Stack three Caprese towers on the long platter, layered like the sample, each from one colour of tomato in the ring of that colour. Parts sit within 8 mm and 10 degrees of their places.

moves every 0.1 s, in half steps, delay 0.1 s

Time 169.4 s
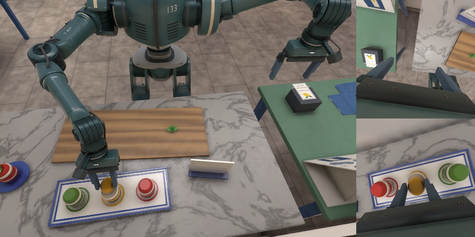C555 R448663292506591458401500487044e402605375 L600616371499600501400499494110e610572445

R500518492
R500516496
R500512498
R500508500
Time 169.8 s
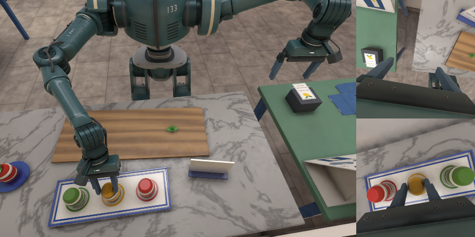C555 R448667290506591458401501487044e403607375 L599616371499600501400499494110e610572445

R500506500
hold
R500502500500500502520
hold
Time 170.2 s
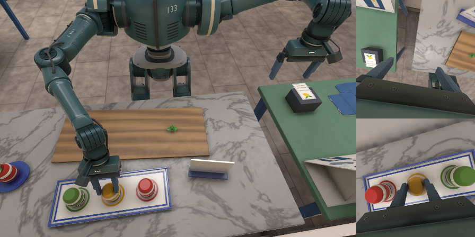C555 R448668290505591458401500487048e403608374 L599616372499600501400499494110e610572445

R500500500500500500500
hold
hold
hold
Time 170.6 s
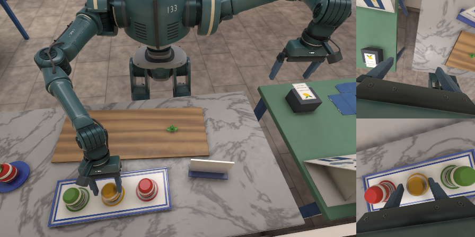C555 R448668290505591458401500487064e403608374 L599616372499600501400499494110e610572445

R500486500
R498472504500498500500
R487454524500492500500
R472450549500484500500
R458462575500476500500
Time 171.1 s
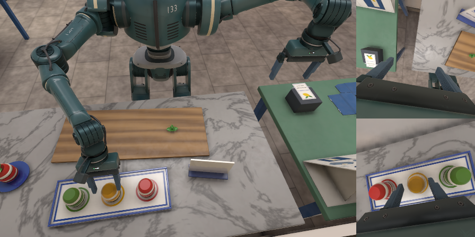C555 R447661293507591458401500483064e396603377 L600616371499600501400499494110e610572445

R449484590500470500485
R447498596500466500500
R447504598502466500500e406494573
R447510600502466500500
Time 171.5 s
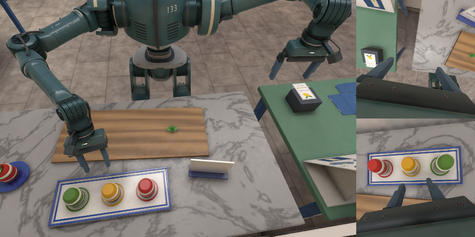C555 R437658312515590460407499463049e374602390 L599616371499600501400499494110e610572445

R447512600502468498500
R445518600502468500500
R445520600502466500500
R447524598500466500500
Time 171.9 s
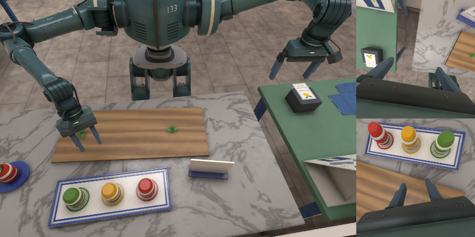C555 R424661335525590466420500440049e359603408 L599616372499600501400499494110e610572445

R447528598500468500500
R447530598502468500500
R447532596502468500500
R451534592502470500500
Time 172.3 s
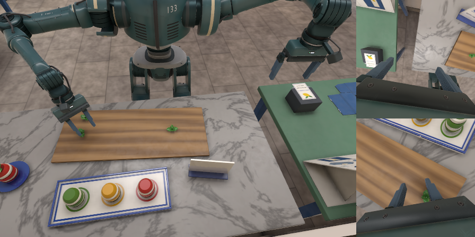C555 R415666352532591471434500425049e350605429 L599616372499600501400499494110e610572445

R453538587502472500500
R462536571500478500500
R470534551500484500500
R483528531502490500500
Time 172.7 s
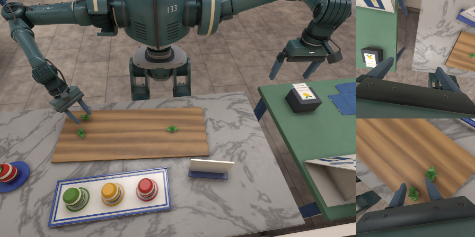C555 R406673369536590477448499415049e347604443 L599616372499600501400499494110e610572445

R491522516502494500500
R498510504
hold
R500500500
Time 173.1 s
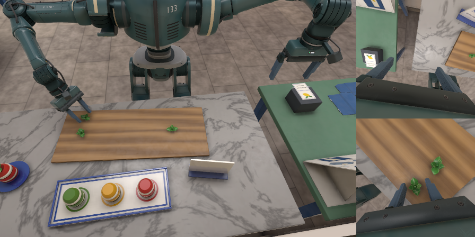C555 R404677372537591480451500413049e347604444 L599616372499600501400499494110e610572445

hold
R500502500
R502506502500496500500
R502510504500492500500
R502510504
R502508502
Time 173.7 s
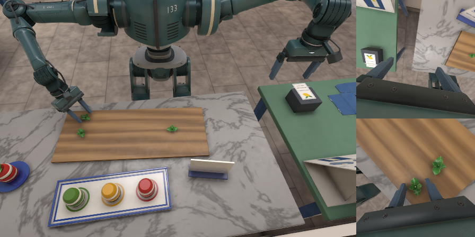C555 R405678372538591481454500411049e347604444 L599616372499600501400499494110e610572445

R500506500
hold
hold
hold
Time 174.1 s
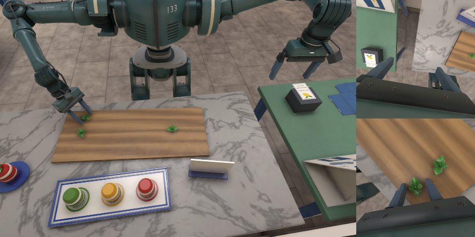C555 R405679372538591481455500411049e347604443 L599616372499600501400499494110e610572445

R500500500500500500485
hold
hold
hold
R500500500500500500497
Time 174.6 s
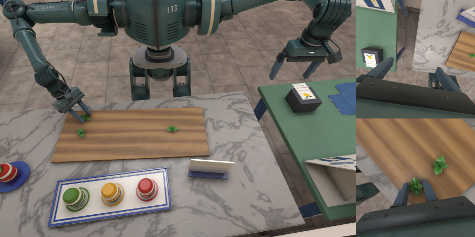C555 R405679372538591481455500411034e347604443 L599616372499600501400499494110e610572445

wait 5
R500490500
R500476498
R502456488500506500500
R505444472500512500500
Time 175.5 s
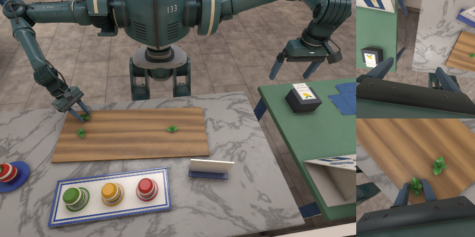C555 R405676372538591481454500411034e347604444 L599616372499600501400499494110e610572445

R510444448500520500500
R514452428500528500500
R515460416500534500500
R515466410500536500500e512498426
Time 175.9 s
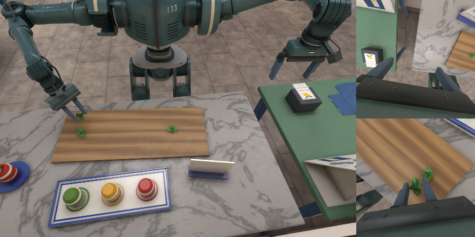C555 R407665361534591475440500420034e348604435 L599616372499600501400499494110e610572445

R515472408500538500500e518492423 Le500500500
R515476408500538500500
R515478408500538502500
R515480408500538502500
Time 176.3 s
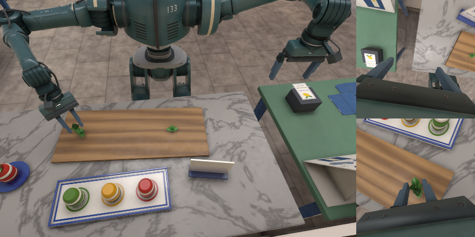C555 R410660342526591467421501439034e353603419 L600616372499600501400499494110e610572445

R515484408498538500500
R513488408498538500500
R515494408500538500500
R515496406500538500500
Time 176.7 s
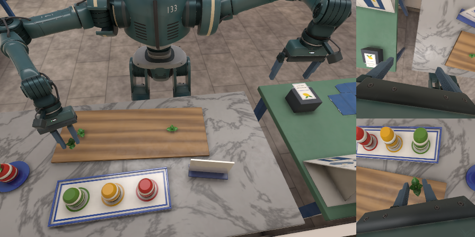C555 R413656322516591461407500463034e362602403 L599616372499600501400499494110e610572445

R515500408500540500500e564492426
R513500410498540502500
R513502416498536502500
R510504426498530500500
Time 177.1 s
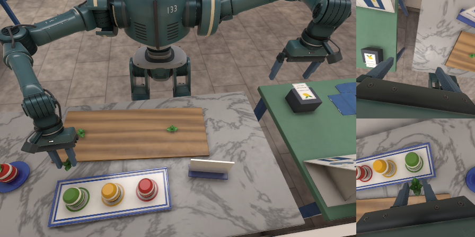C555 R416656303504591458401500490034e376601389 L599616372499600501400499494110e610572445

R506504446500522500500
R503504468500514500500
R502502486
R500502496498502502500
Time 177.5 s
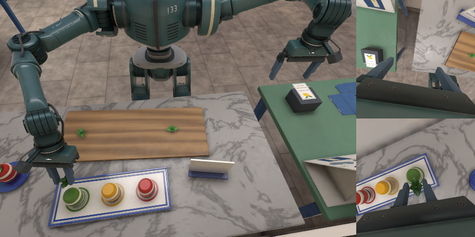C555 R417657293498591459400500504034e384602383 L600616371499600501400499494110e610572445

hold
hold
hold
hold
R502502492
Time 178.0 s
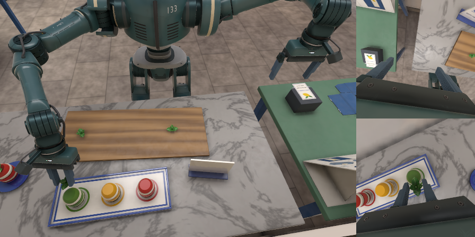C555 R417657293497591458400499505034e384602383 L599616372499600501400499494110e610572445

R503504484
R505510474500500498500
R507516470
R505520474
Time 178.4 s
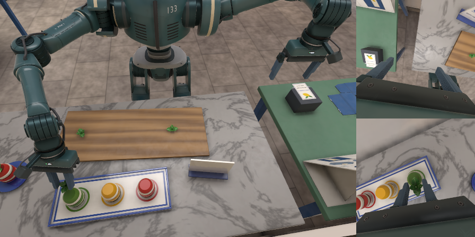C555 R418658289498591458400500505034e389603380 L599616372499600501400499494110e610572445

R503522480
R500520488
R500518496
R500512500
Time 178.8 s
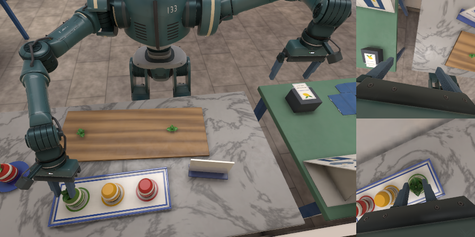C555 R418662286498591458400500505034e392606379 L599616371499600501400499494110e610572445

R500508500
hold
R500502500500500500515
hold
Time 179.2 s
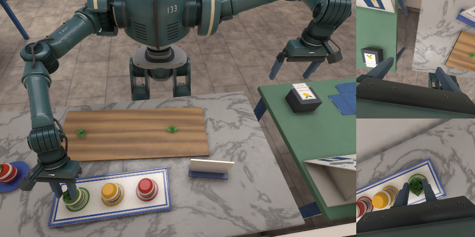C555 R418664286498591458400500505034e392606379 L599616372499600501400499494110e610572445

R500502500
hold
hold
hold
R500486500
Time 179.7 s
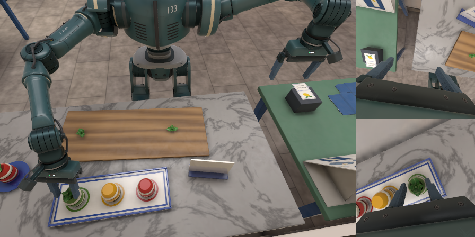C555 R418664286498591458400500505049e392606379 L599616372499600501400499494110e610572445

R500472504
R495460528500492500500
R488462560500484500500
R481476587500476500500
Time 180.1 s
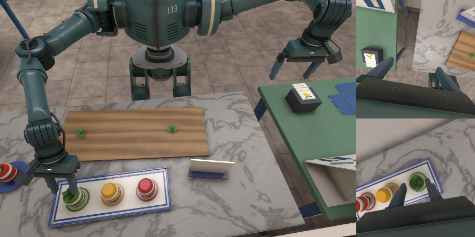C555 R417657291500591457400500499049e385603383 L600616371499600501400499494110e610572445

R479496601500472500500
R479512607502470500500e414498575
R480520609502470498500e421500580
R480528609502470498500
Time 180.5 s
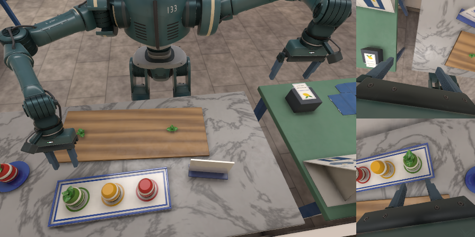C555 R413659316510590458403500477049e366602398 L600616371499600501400499494110e610572445

R479534607502470500500
R479538605502472500500
R481542603500472500500
R481544597500474500500
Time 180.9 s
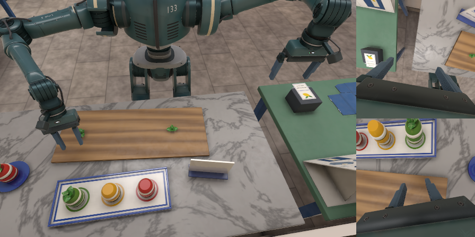C555 R409665335517590461408500460049e355605415 L599616372499600501400499494110e610572445

R483544590502474500500
R486542574502480500500
R490538556502484500500
R495530534
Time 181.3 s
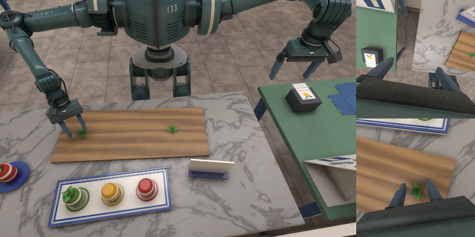C555 R406674350522591464415500447049e350606428 L599616372499600501400499494110e610572445

R497522516500496500500
hold
hold
R500500500
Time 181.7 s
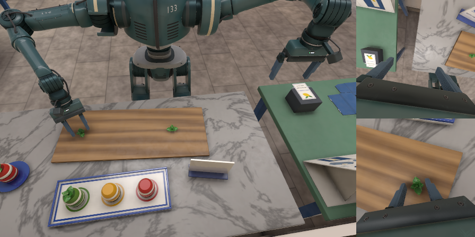C555 R406677352523591464416500445049e350606430 L599616372499600501400499494110e610572445

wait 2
R498506498
R496510496502500498500
R498512496
R498510498
hold
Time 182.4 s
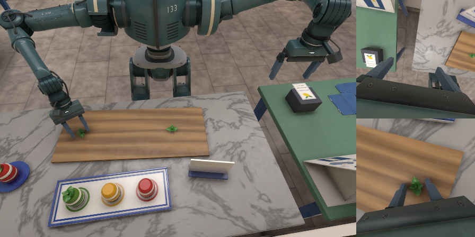C555 R405679352524591465416501445049e350606429 L599616371499600501400499494110e610572445

hold
R500500500500500500485
hold
hold
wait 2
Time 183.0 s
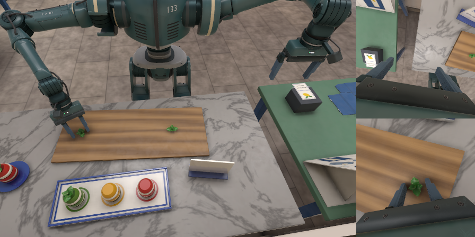C555 R405679352524591465416501445045e350607429 L599616372499600501400499494110e610572445

hold
hold
hold
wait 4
R500490500
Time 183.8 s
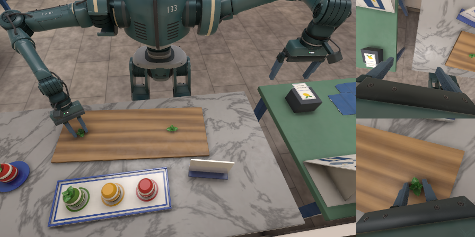C555 R405679352524591465416501445034e350607429 L599616372499600501400499494110e610572445

R502478498
R508460490498502500500
R517448479500506500500
R529446459500508500500
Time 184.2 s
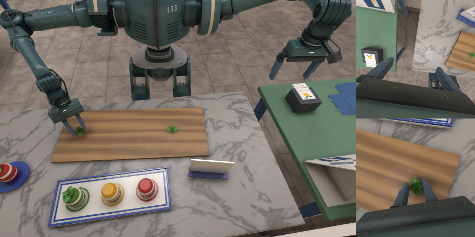C555 R407672350523591465415501447034e350606428 L599616372499600501400499494110e610572445

R540450441500510500500e520488435
R546460431500512500500
R550466430500514500500
R550472430500514500500
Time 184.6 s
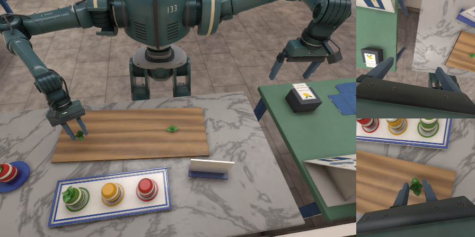C555 R416663337520591463411501454034e356604413 L599616372499600501400499494110e610572445

R550474428500514500500
R552478428500514500500
R552482428498514502500
R552486426498514502500
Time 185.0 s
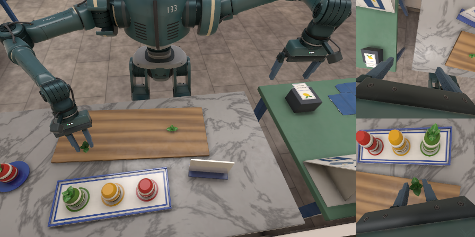C555 R426658322516591461407500463034e367603398 L599616371499600501400499494110e610572445

R552490426498514500500
R552494426498514500500e572494438
R552496428498514500500e576494442
R548496432498512500500e576498448
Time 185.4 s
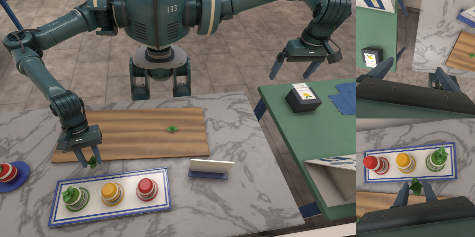C555 R437657306511591459404500473034e381602385 L599616371499600501400500494110e610572445

R542498441500510500500e569500460
R529500457500508500500
R517500473498506500500
R506500488
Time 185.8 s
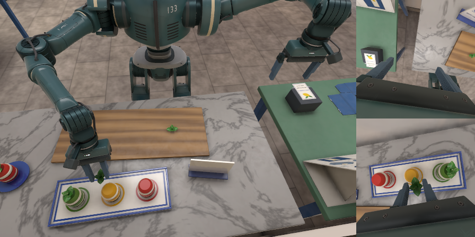C555 R444657297509591459402500479034e393602378 L600616371499600501400499494110e610572445

hold
R500500500
hold
R500500498
R504502494
R508506486
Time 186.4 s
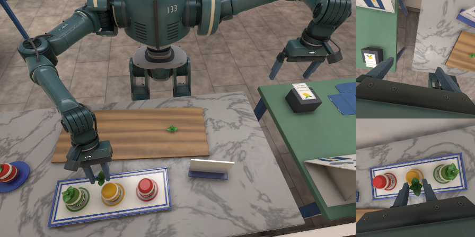C555 R444657296509590458402500479034e394602378 L599616372499600501400499494110e610572445

R515510478
R519514475
R517518479
R511522484
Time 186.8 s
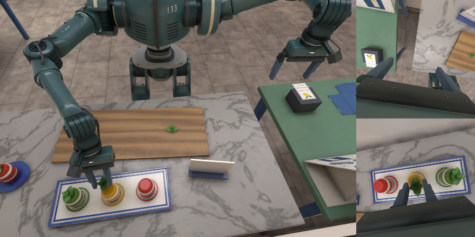C555 R447659291509591458402500479034e400604375 L599616372499600501400499494110e610572445

R504522492
R504518496
R500512498
R500508500
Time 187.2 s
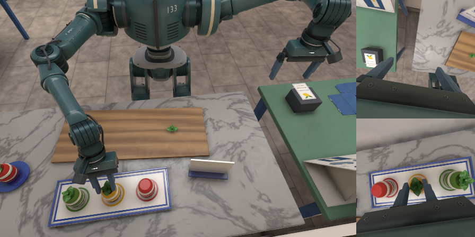C555 R449663290509590458402500479034e402606375 L599616372499600501400499494110e610572445

hold
R500502500502500502514
hold
R500500500500500500500
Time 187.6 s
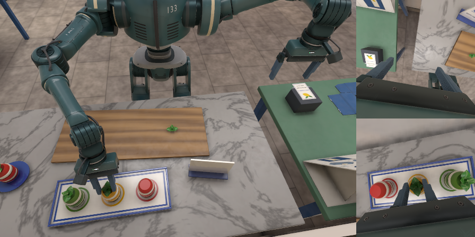C555 R448664290508591459402499479040e403606375 L599616372499600501400499494110e610572445

hold
hold
R500500500
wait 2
R500486500500498500500
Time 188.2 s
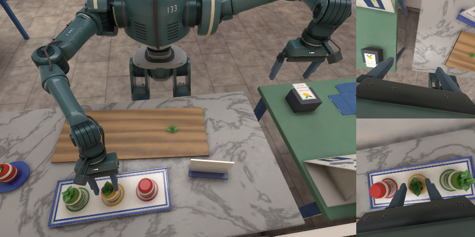C555 R448664290509591459402500479049e402606375 L599616372499600501400499494110e610572445

R502470504500496500500
R517458519500488500500
R533458539500476500500
R544470553500466500500
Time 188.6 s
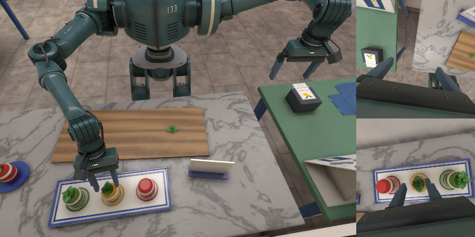C555 R452656294512591459405499470049e399603376 L599616371499600501400499494110e610572445

R548488560500462500500
R550500562500460500500
R550504564502460500500
R552506564502462498500
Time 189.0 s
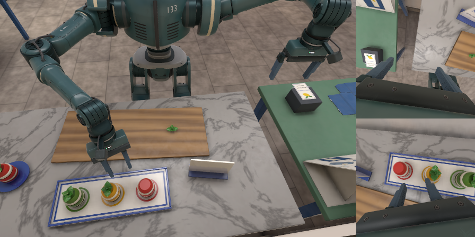C555 R462655307523591464417499445049e395602377 L599616372499600501400499494110e610572445

R550510564500462498500
R550512564500460500500
R550514566502460500500
R550516566502460500500
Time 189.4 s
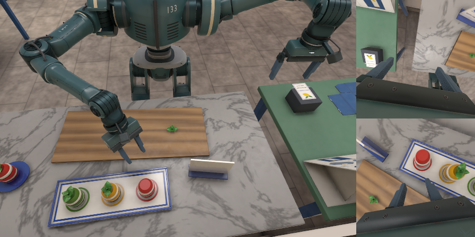C555 R472657320532591472435500424049e393604378 L599616372499600501400499494110e610572445

R550518566500462500500
R550520564500462500500
R550522564500460500500e510508496
R548524566500460498500
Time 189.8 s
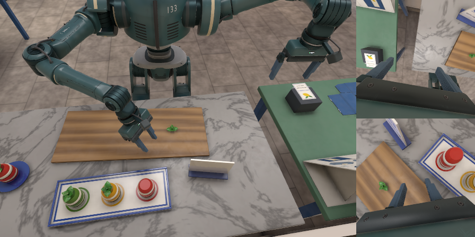C555 R483661333538591482459499409049e395607377 L599616372499600501400499494110e610572445

R548526566502460500500
R548530566502460500500
R548530566500462500500
R544532563500464498500
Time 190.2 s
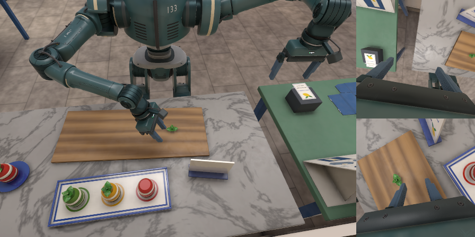C555 R494668349542591495490500401049e399610376 L600616371499600501400499494110e610572445

R542534559500464500500
R536534551500470500500
R529532539500476500500
R517526525500486500500
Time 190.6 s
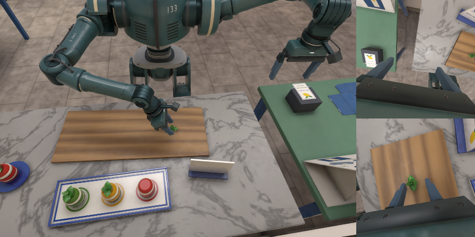C555 R500674358542591503509500400049e405615375 L600616372499600501400499494110e610572445

R508520512500492500500
R502512504
hold
hold
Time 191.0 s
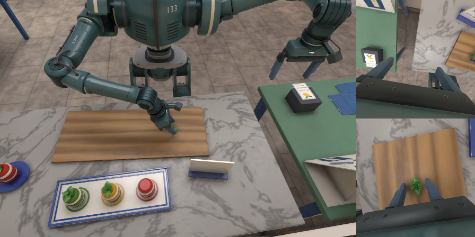C555 R501677359542591505512499401049e406617375 L599616372499600501400499494110e610572445

hold
R500504498502502500500
R500508498502504500500
R500510498
R500508500
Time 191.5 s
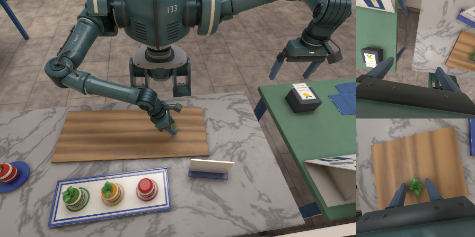C555 R501678359542591505511500401049e406617375 L599616371499600501400499494110e610572445

R500506500
hold
hold
R500500500500500500485
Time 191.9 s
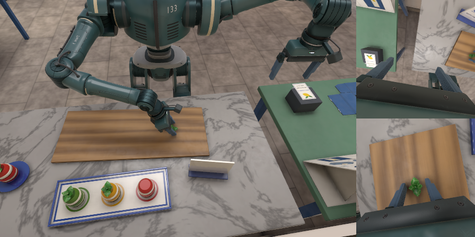C555 R501679359542591505511500401049e406618375 L599616372499600501400499494110e610572445

hold
hold
hold
hold
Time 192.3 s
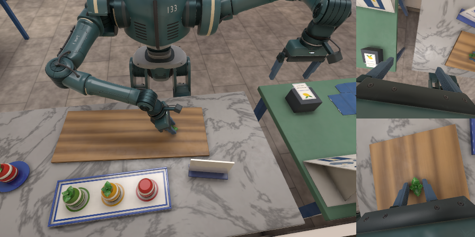C555 R501679359542591505511500401034e406618375 L599616372499600501400499494110e610572445

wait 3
R498490500
R498480498500502500500
R498462490500508498500
R495448480500514498500
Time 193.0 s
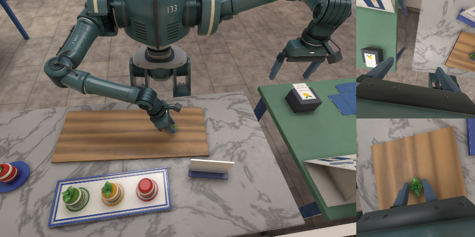C555 R501675358542591504508500400034e406616375 L599616372499600501400499494110e610572445

R489446462500524500500
R484456447500532502500
R482466439500538500500e490470500
R480472439500538500500
